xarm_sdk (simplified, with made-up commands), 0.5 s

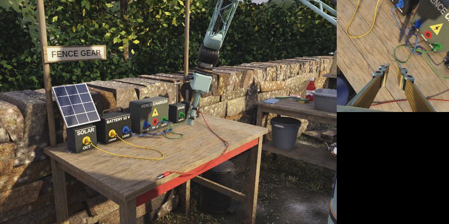R 866 -180 106, 18 15 -97, 70 -71 2, 28. Base. Camera -50 941 514, 67 -70 -25, -72 -69 1
arm.set_servo_cartesian([866.3, -180.4, 106.5, 178.6, -13.3, 44.7])
arm.set_gripper_position(134)
base.move(0.0, 0.0, 0.0)

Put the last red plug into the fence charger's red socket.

arm.set_servo_cartesian([795.2, -48.6, 99.8, 179.9, -12.1, 62.2])
base.move(0.0, 0.1, 0.0)
